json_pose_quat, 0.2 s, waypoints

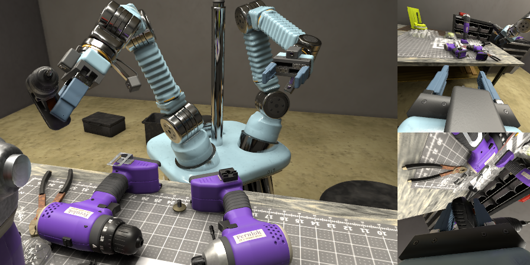R 427 -630 160, 41 -69 -60, 90 19 40, 46. L 431 -110 153, 49 -85 -16, -86 -50 0, 70. Camera 1037 -686 366, -80 45 -40, 49 87 -1
{"right": {"position": [0.427, -0.630, 0.160], "rotation": [0.432, 0.628, 0.637, -0.113], "gripper": 0.046}, "left": {"position": [0.431, -0.110, 0.153], "rotation": [0.325, 0.660, -0.379, 0.561], "gripper": 0.070}}

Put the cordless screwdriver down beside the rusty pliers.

{"right": {"position": [0.415, -0.611, 0.139], "rotation": [0.315, 0.711, 0.627, -0.041], "gripper": 0.036}, "left": {"rotation": [0.326, 0.660, -0.380, 0.561]}}
